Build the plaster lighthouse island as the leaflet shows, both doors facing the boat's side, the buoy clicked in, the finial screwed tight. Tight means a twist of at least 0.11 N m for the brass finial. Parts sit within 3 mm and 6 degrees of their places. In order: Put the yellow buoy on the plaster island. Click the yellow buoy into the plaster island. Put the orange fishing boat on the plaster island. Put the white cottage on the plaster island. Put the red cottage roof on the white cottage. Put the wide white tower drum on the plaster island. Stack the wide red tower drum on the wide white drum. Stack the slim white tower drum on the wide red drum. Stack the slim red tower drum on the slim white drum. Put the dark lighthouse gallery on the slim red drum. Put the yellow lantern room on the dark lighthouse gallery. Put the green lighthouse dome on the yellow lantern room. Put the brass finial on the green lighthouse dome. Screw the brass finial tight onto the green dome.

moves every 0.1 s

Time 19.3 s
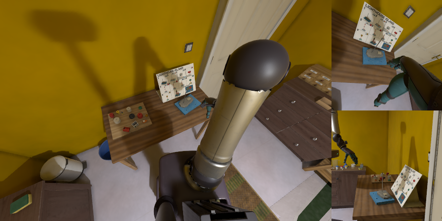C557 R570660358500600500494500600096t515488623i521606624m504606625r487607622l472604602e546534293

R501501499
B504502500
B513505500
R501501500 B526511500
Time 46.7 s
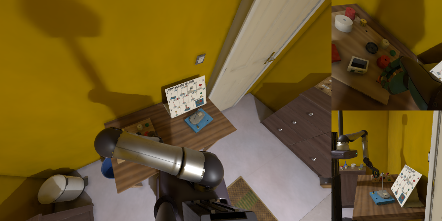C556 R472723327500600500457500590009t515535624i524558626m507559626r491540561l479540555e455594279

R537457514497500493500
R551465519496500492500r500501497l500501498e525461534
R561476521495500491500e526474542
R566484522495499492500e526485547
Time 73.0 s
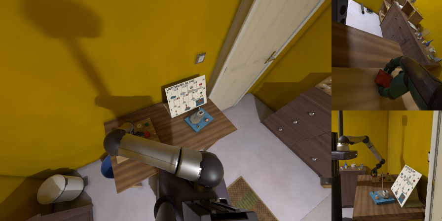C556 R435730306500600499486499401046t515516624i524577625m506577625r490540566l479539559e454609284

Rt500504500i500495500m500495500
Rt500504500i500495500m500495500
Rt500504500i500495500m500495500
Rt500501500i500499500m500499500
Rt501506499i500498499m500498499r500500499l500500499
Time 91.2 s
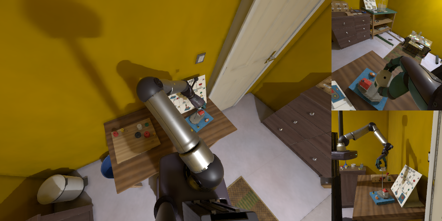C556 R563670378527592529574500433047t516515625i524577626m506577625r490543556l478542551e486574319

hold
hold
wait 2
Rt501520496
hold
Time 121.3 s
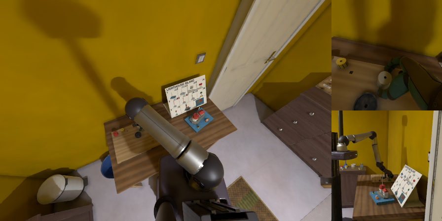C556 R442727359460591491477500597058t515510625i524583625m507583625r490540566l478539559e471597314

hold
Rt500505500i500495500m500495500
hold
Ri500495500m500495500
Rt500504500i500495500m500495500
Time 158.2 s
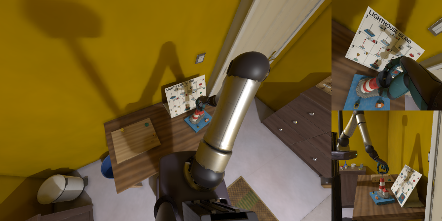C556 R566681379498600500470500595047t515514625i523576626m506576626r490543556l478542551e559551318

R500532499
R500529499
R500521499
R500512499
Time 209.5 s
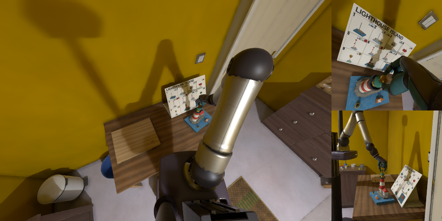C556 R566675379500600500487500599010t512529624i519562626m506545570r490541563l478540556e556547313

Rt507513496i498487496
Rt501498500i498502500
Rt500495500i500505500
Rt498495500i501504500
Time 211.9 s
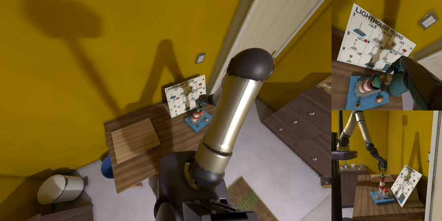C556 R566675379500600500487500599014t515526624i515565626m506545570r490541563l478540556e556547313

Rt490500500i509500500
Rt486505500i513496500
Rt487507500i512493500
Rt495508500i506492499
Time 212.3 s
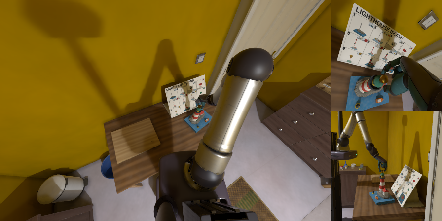C556 R566675379500600500487500599012t501528625i529563626m506545570r490541563l478540556e556547313

Rt503510499i498490498
Rt509513498i493487496
Rt511508499i493490497
hold
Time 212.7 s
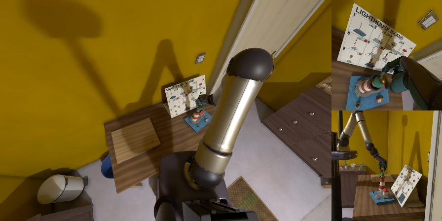C556 R566675379500600500487500599001t502535624i529557625m506545570r490541563l478540556e556547313

Rt510507499
Rt510508498i494490496
Rt511508498i494490496
Rt511509497i493490495
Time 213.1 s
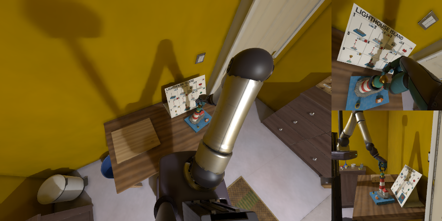C556 R566675380500600500487500599006t506532625i526559626m506545570r490541563l478540556e556547313

Rt511510496i494489495
Rt510512496i495488495
Rt509513496i497488496
Rt503500500i497500500
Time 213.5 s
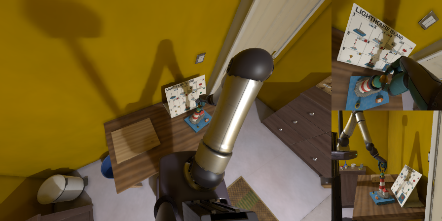C556 R566675379500600500487500599010t514528624i517562626m506545570r490541563l478540556e556547313

Rt501497500i498502500
Rt500495500i499504500
Rt499496500i502503500
Rt493499500i507501500
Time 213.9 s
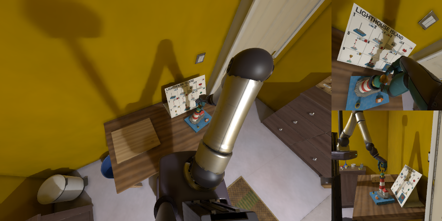C556 R566675379500600500487500599017t515524625i516566626m506545570r490541563l478540556e556547313

Rt487503500i512497500
Rt486507500i513494500
Rt491508499i508493499
Rt500510499i501491498
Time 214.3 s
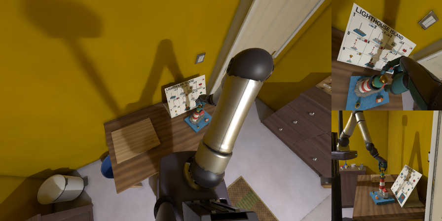C556 R566675379500600500487500599009t500529624i530561626m506545570r490541563l478540556e556547313

Rt507512499i495488497
Rt510512499i493487497
Rt510507500i494491498
Rt510506499i494491496
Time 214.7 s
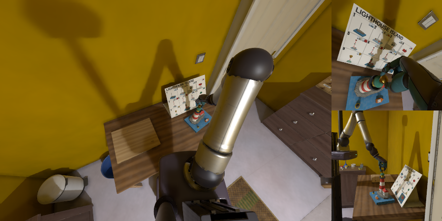C556 R566675380500600500487500599002t503534624i528557626m506545570r490541563l478540556e556547313

Rt511507499i494491496
Rt511508498i494491496
Rt512509497i494490495
Rt512510497i494490496
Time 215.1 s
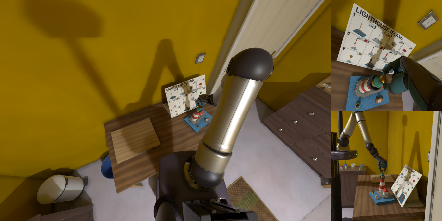C556 R566675380500600500487500599006t506531625i524560626m506545570r490541563l478540556e556547313

Rt511511496i494489495
Rt510512496i496488496
hold
Rt502498500i499501500
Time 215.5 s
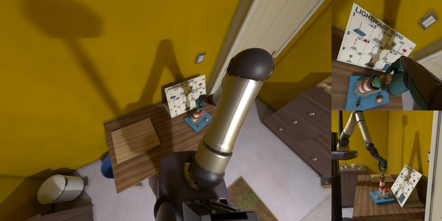C556 R566675379500600500487500599010t514529624i516563626m506545570r490541563l478540556e556547313

Rt500495500i499504500
Rt500495500i500504500
Rt495497500i504502500
Rt489501500i510499500
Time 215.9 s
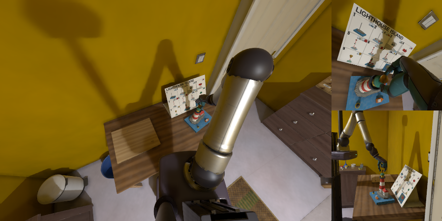C556 R566675379500600500487500599017t514524624i517567626m506545570r490541563l478540556e556547313

Rt486506500i514495500
Rt488507500i511493500
Rt497509500i504492499
Rt505511499i497489498
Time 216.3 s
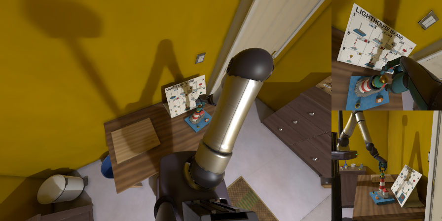C556 R566675379500600500487500599007t499531625i531560626m506545570r490541563l478540556e556547313

Rt510513498i493487496
Rt510507499i493490497
hold
Rt510506499
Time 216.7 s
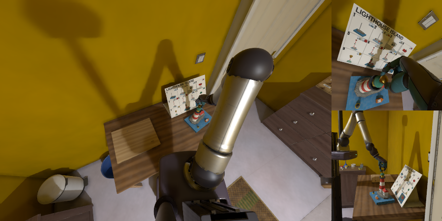C556 R566675380500600500487500599003t504533624i527558626m506545570r490541563l478540556e556547313

Rt510507498i494491496
Rt511508498
Rt512509497i494490495
Ri495489496
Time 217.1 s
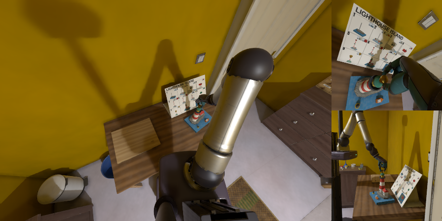C556 R566675380500600500487500599008t508530625i523561626m506545570r490541563l478540556e556547313

Rt510512496i495488495
Ri496487496
Rt503499500i497500500
Rt501497500i499503500
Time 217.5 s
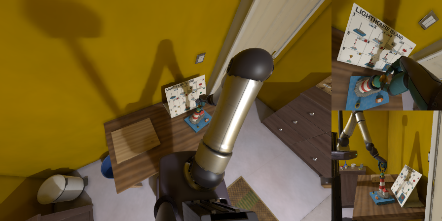C556 R566675379500600500487500599011t515528625i515563626m506545570r490541563l478540556e556547313

Rt500495500i500504500
Rt497497499i503503499
Rt491499500i508500500
Rt487504500i513496500
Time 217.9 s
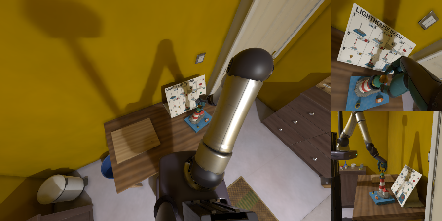C556 R566675379500600500487500599017t512524624i519566626m506545570r490541563l478540556e556547313

Rt487507500i513493500
Rt493508500i507493500
Rt501510499i499491498
Rt508512499i493488497
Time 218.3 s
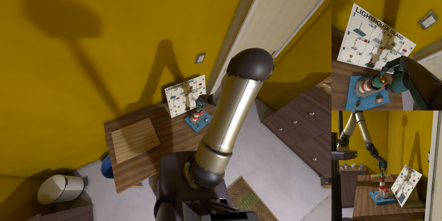C556 R566675379500600500487500599006t500531625i531559626m506545570r490541563l478540556e556547313

Rt510512498i493488496
Rt510506500i494491497
Rt511506499
Ri494491496
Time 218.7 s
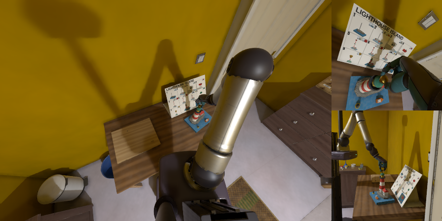C556 R566675380500600500487500599003t503534624i527558626m506545570r490541563l478540556e556547313

Rt511508498i494491496
Rt511509497i494490495
Rt511510497i494489496
Rt511511497i495488496
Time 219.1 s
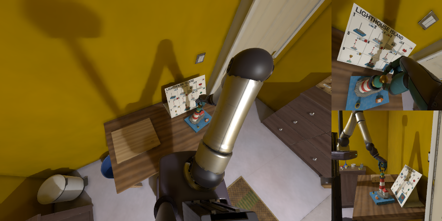C556 R566675379500600500487500599008t508530625i522561626m506545570r490541563l478540556e556547313

Rt510512496
Ri499487496
Rt501498499i498501499
Rt500495500i499504500
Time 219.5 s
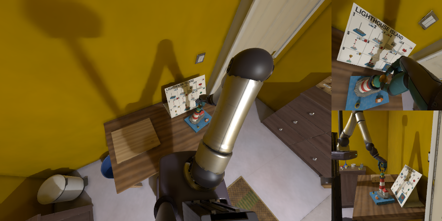C556 R566675379500600500487500599011t516528624i516563626m506545570r490541563l478540556e555547313

Rt498495500i501504500
Rt494498500i506502500
Rt488502500i511498500
Rt486506500i514494500
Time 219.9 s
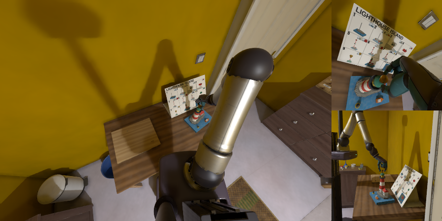C556 R566675379500600500487500599016t509524624i521566626m506545570r490541563l478540556e556547313

Rt490508500i510493500
Rt498509500i502492499
Rt506511499i495489497
Rt510512498i493487496
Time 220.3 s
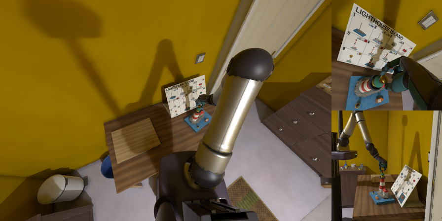C556 R566675379500600500487500599004t501533625i530558626m506545570r490541563l478540556e556547313

Rt510507499i494490497
Rt510506499
Rt510507499i494491496
Rt511508498i494491496
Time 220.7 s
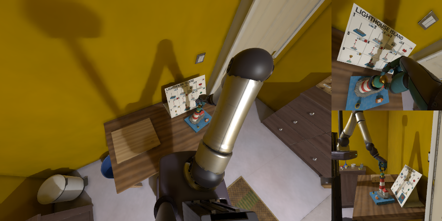C556 R566675380500600500487500599004t504533624i527558626m506545570r490541563l478540556e556547313

Rt511508498i493490496
Rt512509497i494490496
Ri495489496
Rt510512496i496488495
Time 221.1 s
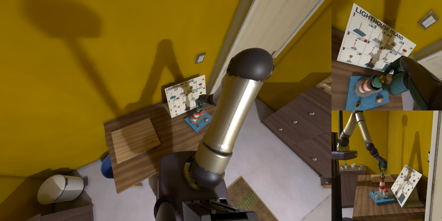C556 R566675380500600500487500599009t510529625i521562626m506545570r490541563l478540556e556547313

Ri497487496
Rt502499500i497501500
Rt500496500i499504500
Rt499495500i500504500
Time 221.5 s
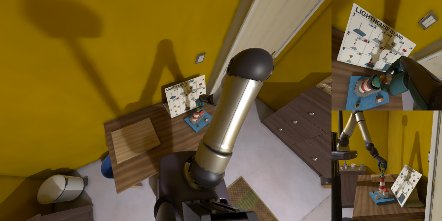C556 R566675379500600500487500599012t516527625i515564626m506545570r490541563l478540556e555547313

Rt496497499i504503499
Rt491500500i510500500
Rt486505500i513496500
Rt487507500i512493500
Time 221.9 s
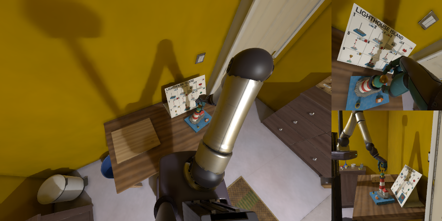C556 R566675379500600500487500599017t509524624i522566626m506545570r490541563l478540556e556547313

Rt494508499i505492499
Rt503510499i498490498
Rt509512499i493488497
Rt511508500
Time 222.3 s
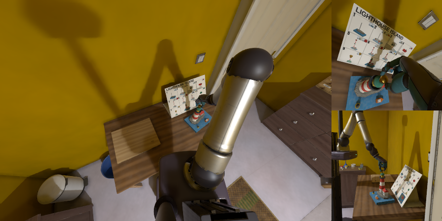C556 R566675380500600500487500599002t502534624i529557625m506545570r490541563l478540556e556547313

hold
Rt510507499i495491497
Rt510507498i494491496
Rt511508498i494490496
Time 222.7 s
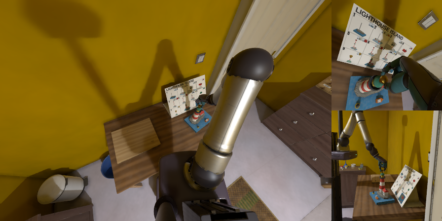C556 R566675380500600500487500599005t505532625i526559626m506545570r490541563l478540556e556547313

Rt511509497i494490495
Rt511510497i494489496
Rt511511496
Ri497488496
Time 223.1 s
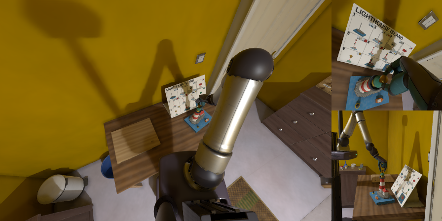C556 R566675380500600500487500599010t512529625i518562626m506545570r490541563l478540556e556547313

Rt503499500i497500500
Rt502497500i498502500
Rt501495500i499504500
Rt499496499i502503499
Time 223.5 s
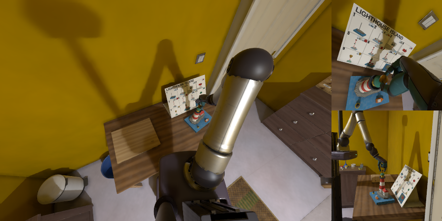C556 R566675379500600500487500599014t515526624i515564626m506545570r490541563l478540556e556547313

Rt493499500i507501500
Rt487503500i512497500
Rt486507500i513494500
Rt491508500i508493499
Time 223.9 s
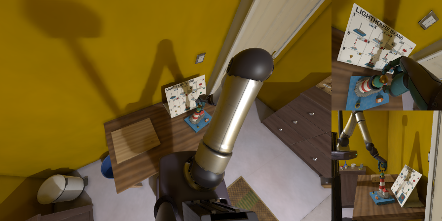C556 R566675379500600500487500599013t503527624i528563626m506545570r490541563l478540556e556547313

Rt500509500i501492499
Rt507512499i495489497
Rt510512498i493487496
Rt510507499i494490497
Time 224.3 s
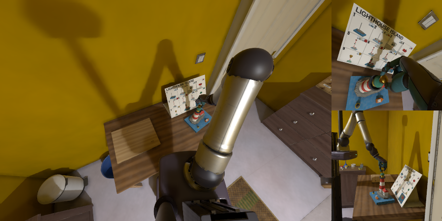C556 R566675379500600500487500599002t503535624i529557625m506545570r490541563l478540556e556547313

Ri494491497
Rt511507499
Rt511508498i494491496
Rt512509497i494490495
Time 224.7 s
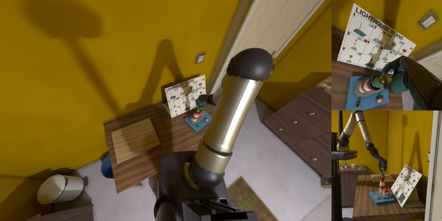C556 R566675380500600500487500599006t505532625i526559626m506545570r490541563l478540556e556547313

Rt512510497i494490496
Rt511511497i495489496
Rt510512496i496488496
Ri497487496
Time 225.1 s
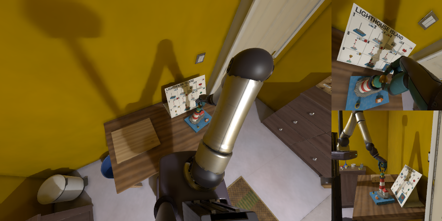C556 R566675379500600500487500599010t513529625i518562626m506545570r490541563l478540556e555547313

Rt503510497i499489497
Rt501502499i500497499
Rt500496500i500504500
Rt500495500i500504500
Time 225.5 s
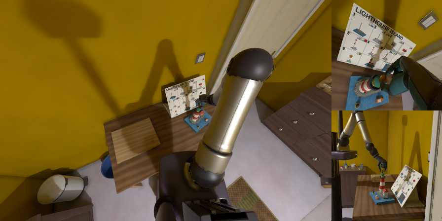C556 R566675379500600500487500599013t516527624i516564626m506545570r490541563l478540556e556547313

hold
hold
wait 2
Rt500501500i500501500m500500501r500500501
Ri499502499m500499504r500500502l500500502
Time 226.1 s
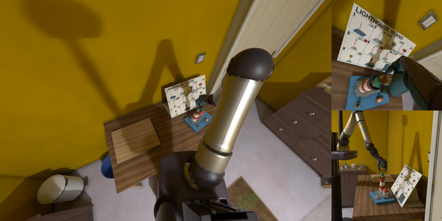C556 R566675379500600500487500599018t515523624i516567626m506545570r490541563l478540556e556547313

hold
Rt500506500i500494500m500499503r500499502l501499503
Ri500496500r500499502
Rt499505500i500495500
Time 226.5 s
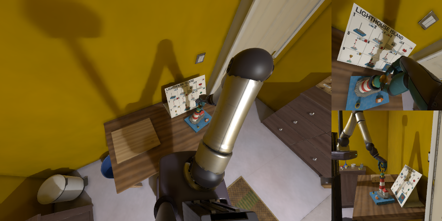C556 R566675379500600500487500599012t515527625i515564626m507543574r490540566l479539559e556547313

Rt500501500
Rt500505498i501494498m500500499r500500499l500500499
Rt501510497i502489497m500500497r500500497l500500497
Rt501512497i502488497
Rm500500497r500500497l501500497
Rm500500497r500500497
Rm500500497r500500497l501500498
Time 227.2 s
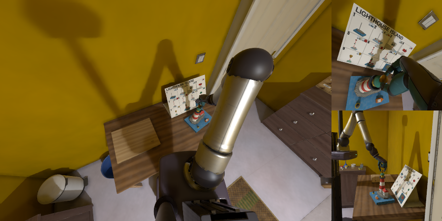C556 R566675380500600500487500599010t515528624i516563626m507544570r490540562l479539556e556547313

Rm500500497r500500497l500500498
hold
Rm500500497r500501497l500500498
hold
Rm500500497l500501498
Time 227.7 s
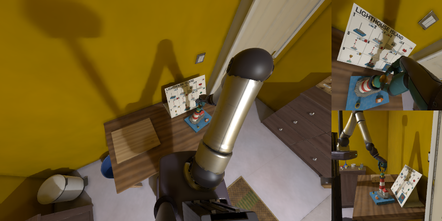C556 R566675379500600500487500599010t515528624i516563626m507544566r491540558l479540553e556547313

Rr499501499
hold
Rm500501498r499501499l500501499
hold
hold
Rr500502499
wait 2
R499500498
